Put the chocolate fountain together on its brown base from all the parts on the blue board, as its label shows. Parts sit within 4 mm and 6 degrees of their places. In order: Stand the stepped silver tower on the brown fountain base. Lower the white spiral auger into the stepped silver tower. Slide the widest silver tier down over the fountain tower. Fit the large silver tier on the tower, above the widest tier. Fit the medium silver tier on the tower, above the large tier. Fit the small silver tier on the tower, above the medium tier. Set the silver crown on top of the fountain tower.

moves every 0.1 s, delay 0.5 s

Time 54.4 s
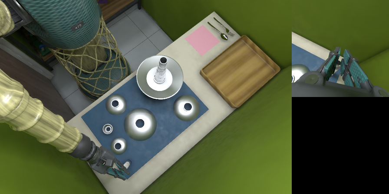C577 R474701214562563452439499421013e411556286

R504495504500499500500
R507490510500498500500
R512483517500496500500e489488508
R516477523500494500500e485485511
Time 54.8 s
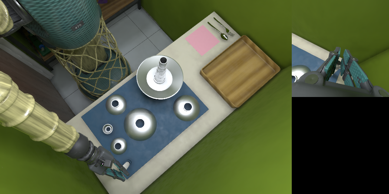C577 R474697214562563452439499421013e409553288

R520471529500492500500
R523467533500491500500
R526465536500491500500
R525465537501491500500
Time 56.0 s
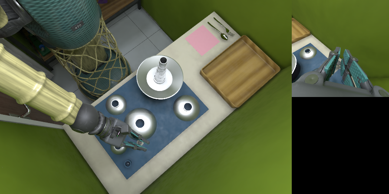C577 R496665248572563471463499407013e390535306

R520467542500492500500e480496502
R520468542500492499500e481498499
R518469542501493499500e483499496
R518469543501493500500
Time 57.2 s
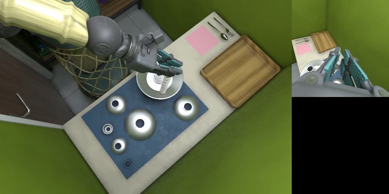C577 R519623305577563496495499400013e369528312

R496493531501495500500e497500498
R497501521500497500500e500499501
R499509510500498500500e503499503
R500513503e505499505
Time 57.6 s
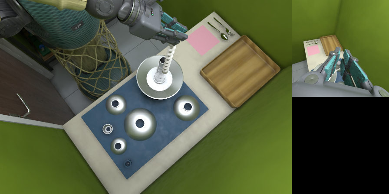C577 R519612325577563505507499400013e364530307

R500511500e504499503
R500505500
hold
R500501500
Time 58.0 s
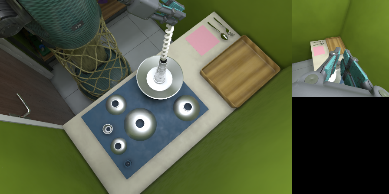C577 R518611334577563509512499401013e363529308

hold
R500500500
hold
R500500500500500499500
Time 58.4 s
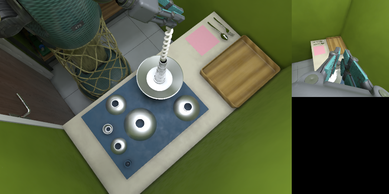C577 R518615335577563509512500401013e365529309

hold
R500502500
R500504500
R500504500
R500503501
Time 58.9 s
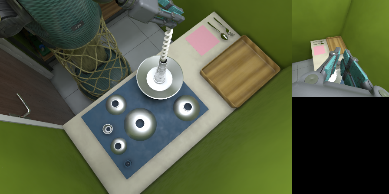C577 R518615334577563509512500401013e365529309

R500503501
R500504500
R500504500
R500505500
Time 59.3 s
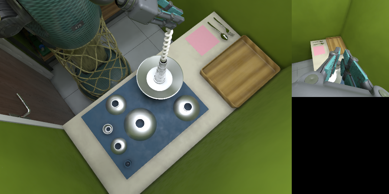C577 R518616334577563509512500401013e365528311

R500505500
R500504500
R500502501
hold
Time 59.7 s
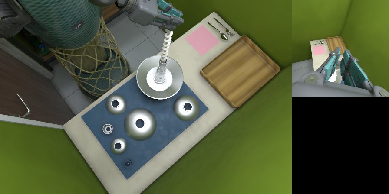C577 R518617334577563509512500401013e366528311

hold
R500506500
R500514500
R501523501
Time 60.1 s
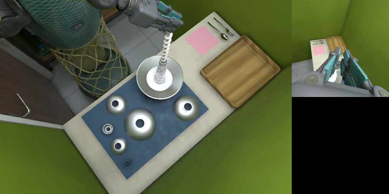C577 R518620334577563509512500401013e367527313

R501530501
R500537501499500500500
R500541500
R500543500
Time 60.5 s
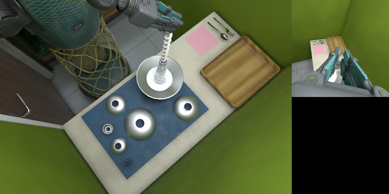C577 R518621334577563509512500401013e368527313

R501543500e541502534
R501542500e542505529
R500542500e544508526
R499541500e543511524
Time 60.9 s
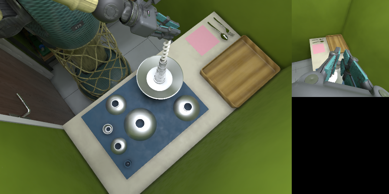C577 R518636334578562509513499401013e381524328

R499540500e541514518
R500533500e531513505
R500525499e522511494
R499518500e515508493
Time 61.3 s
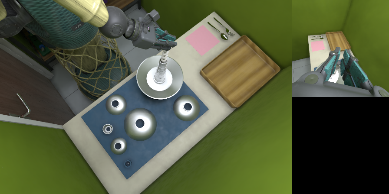C577 R518652334578562509513499401013e394525339

R499513500e513506499
R500512501e512506502
R501510501e510505502
R500507500e506504499
